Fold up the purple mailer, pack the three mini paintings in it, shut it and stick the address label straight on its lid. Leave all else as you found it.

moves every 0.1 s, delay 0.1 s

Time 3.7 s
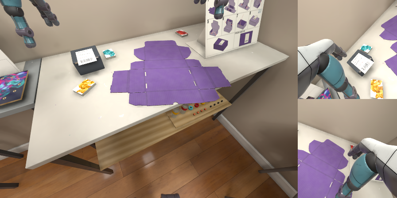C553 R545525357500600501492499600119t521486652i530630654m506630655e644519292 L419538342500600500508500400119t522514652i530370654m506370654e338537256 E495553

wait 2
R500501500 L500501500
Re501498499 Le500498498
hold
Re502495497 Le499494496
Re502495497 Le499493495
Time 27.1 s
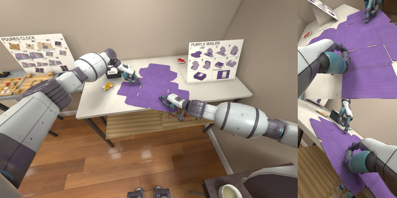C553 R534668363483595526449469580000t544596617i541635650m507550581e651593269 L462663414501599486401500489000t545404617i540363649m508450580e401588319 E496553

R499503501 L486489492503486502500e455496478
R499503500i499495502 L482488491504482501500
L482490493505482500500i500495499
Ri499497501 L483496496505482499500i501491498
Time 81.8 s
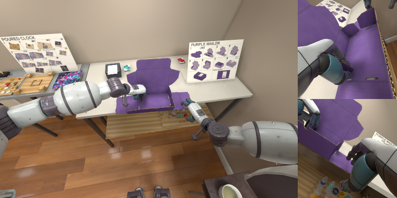C553 R560658344487585551480447582071t521515653i530610654m505602655e665569255 L486660372505598520416515448000t519451652i529434655m506432655e365591290 E496553

R516518488510499503500t500496500i500503500m500503500
R516519488510499503500t500494500i500506500m500506500
R515520488510498503500t500496500i500503500
R515521489509498502500t500494500i500506500m500506500
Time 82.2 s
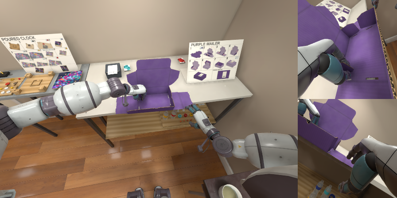C553 R567664338482576563480435573082t521509653i530616655m505607655e666571250 L486660372505598520416515448000t519451652i529434655m506432655e365591290 E496553

R512517492507499502500t500495500m500505500
R506509496504500501500
Ri500499500
Ri500498500
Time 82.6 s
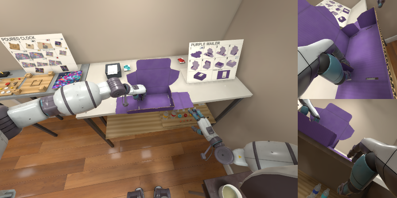C553 R572670335479568570481427565093t521503653i530621655m505613655e665574249 L486660372505598520416515448000t519451652i529434655m506432655e365591290 E496553

Ri500497500
Ri500498500
R501504502t500501500m500499500
R503522509504499502500i500496500
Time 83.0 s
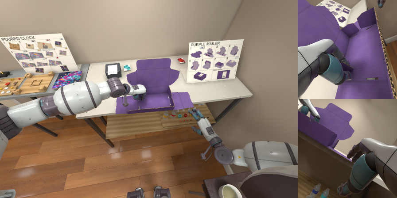C553 R572670335479568570481427565093t521502653i530618655m505614655e665575249 L486660372505598520416515448000t519451652i529434655m506432655e365591290 E496553

R505539517508499503500t500502500i500495500m500498500e485534515
R503532525506499502500i500495500e485530517
R500513531t500503500i500499500e491515514
R498498530t500509501i500497501m500497500e496503510
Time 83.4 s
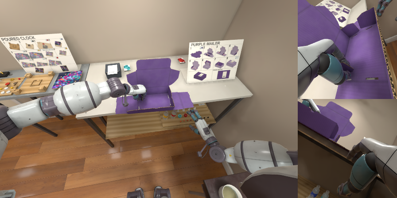C553 R573681343476561575482421559088t521504653i530613655m505612655e660585253 L485660372505598520416515448000t519451652i529434655m506432655e365591290 E496553

R498491524t500501500i500497500m500498500
R500482516t500502500
R500476507t500504500i500496500m500499500
R500468503497500499500t501509500i500494500m500497500
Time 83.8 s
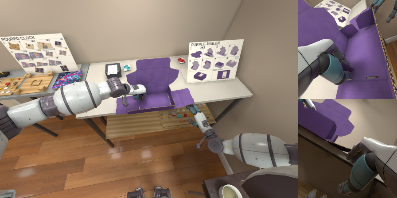C553 R573676351477562575482421559082t521508653i530610655m505609655e660584256 L486660372505598520416515448000t519451652i529434655m506433655e365591290 E496553

R499462502494499498500t500499500i500499500m500499500
R495457502489497497500t500497500i500500499
R490456502486496495500t500497500i500499500m500499500
R485459502484495494500t500503500
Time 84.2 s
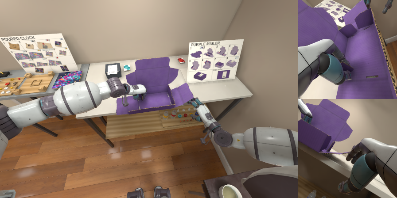C553 R572662351477569569479427565076t521510654i530606655m505607655e665571252 L486660372505598520416515448000t519451652i529433655m506433655e365591290 E496553

R482465501484495494500t500509499i500497500m500496499
R481471501485494495500t501515499i500494500m500495499
R481477502487492495500t501520498i500489499m500492499
R483482503488491495500t500497500i500501500m500498500
